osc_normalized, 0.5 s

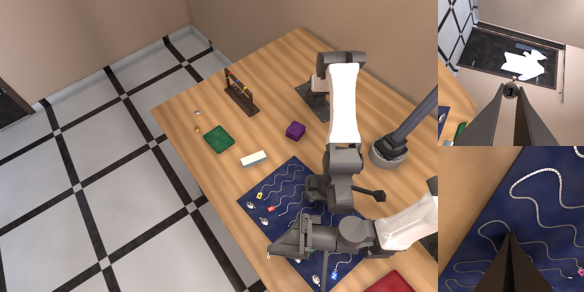R 243 62 821, 15 -9 -98, 49 87 0, 1. L 477 137 927, 85 -53 -5, 7 1 100, 18. Camera 561 291 1682, -9 -55 -83, -91 38 -15

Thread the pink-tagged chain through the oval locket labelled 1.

[-0.007, -0.013, 0.048, -0.011, 0.004, -0.003, 0.99, 0.000, 0.002, -0.004, 0.000, 0.000, 0.000, 0.54]
